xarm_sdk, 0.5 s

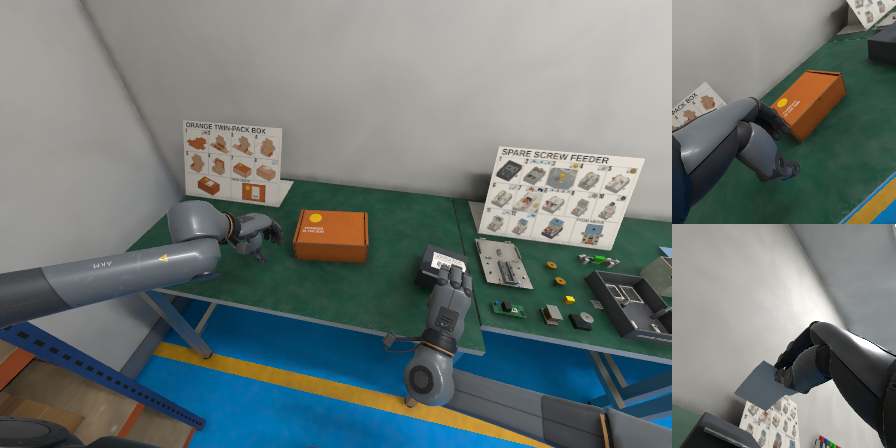R 501 -178 982, 94 -28 -20, 19 -7 98, 0, tips 17 40 123, 24 52 125, 6 52 125, -13 47 120. L 520 246 965, 8 -11 -99, -96 25 -11, 45, tips 17 -16 124, 26 -77 125, 6 -78 125, -15 -78 121. Base. Head 9 43. Camera 131 13 1442, 72 12 -68, 16 -99 0
right.set_servo_cartesian([500.7, -178.4, 981.6, 101.7, -0.6, 73.0])
right.set_gripper_position(0)
right.move_thumb(16.7, 39.8, 123.0)
right.move_index(23.9, 51.7, 124.7)
right.move_middle(5.6, 52.0, 124.7)
right.move_ring(-12.6, 47.5, 120.2)
left.set_servo_cartesian([520.0, 245.6, 965.2, -173.8, -5.2, -104.9])
left.set_gripper_position(397)
left.move_thumb(17.0, -16.2, 123.9)
left.move_index(26.3, -77.3, 125.1)
left.move_middle(5.6, -77.8, 125.0)
left.move_ring(-15.4, -78.2, 120.8)
base.move(0.0, 0.0, 0.0)
head.move(9.1, 43.0)

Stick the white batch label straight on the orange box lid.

right.set_servo_cartesian([560.0, -71.6, 987.3, 100.7, -0.6, 82.8])
right.move_thumb(18.7, 54.3, 117.4)
right.move_index(23.0, 43.4, 121.4)
right.move_middle(5.6, 46.6, 122.0)
right.move_ring(-12.7, 47.1, 119.9)
left.set_servo_cartesian([582.5, 244.4, 961.3, -175.3, -5.6, -118.4])
left.set_gripper_position(395)
left.move_thumb(17.0, -16.3, 124.1)
left.move_index(26.3, -77.6, 125.2)
left.move_middle(5.6, -77.7, 125.3)
left.move_ring(-15.8, -78.0, 120.8)
head.move(9.3, 42.9)
